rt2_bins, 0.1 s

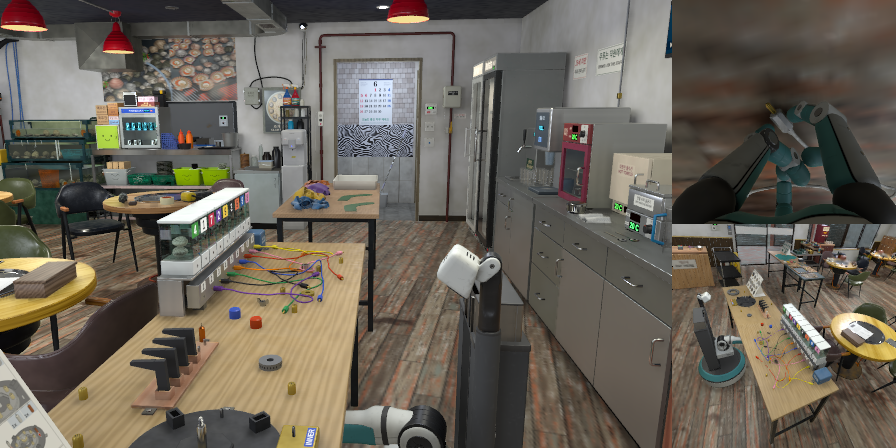R 701 -113 19, 0 0 -100, 91 42 0, 39, tips 0 28 98, 19 -6 146, 16 22 108, -16 22 109, -19 -6 146. Base. Camera 142 1248 1418, 11 -97 -21, -99 -12 -1

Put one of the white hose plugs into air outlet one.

0 128 128 127 128 128 128 193 128 128 128 128 128 128 128 128 128 128 128 128 128 128 128 128 128 128
